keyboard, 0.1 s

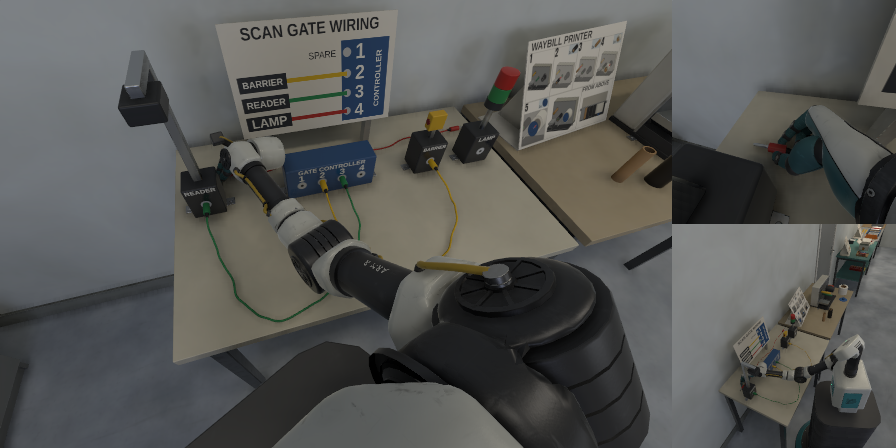R -303 598 589, -62 77 -17, -26 0 96, 3, tips 16 33 125, 16 59 126, 6 44 67, -10 40 59, -21 40 54. Base. Head -40 52. Camera 612, 3 81 59, 100 -3 0

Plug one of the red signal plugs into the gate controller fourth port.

> x3 thumb 0 2 -1 index 0 -3 -2 middle 0 0 -1 little 0 1 -1
